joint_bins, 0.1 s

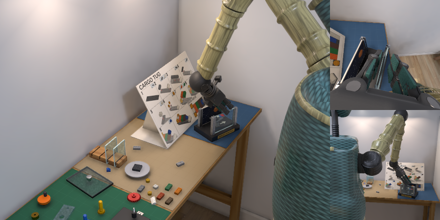R joints 133 19 -1 116 105 57 -16, 586 -484 141, -23 -63 -74, -94 35 -1, 26. Torso joints 702. Base. Camera -68 1049 1116, 45 -73 -52, -85 -53 0

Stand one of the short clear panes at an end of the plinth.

129 125 133 126 132 131 125 59 128 128 128 128
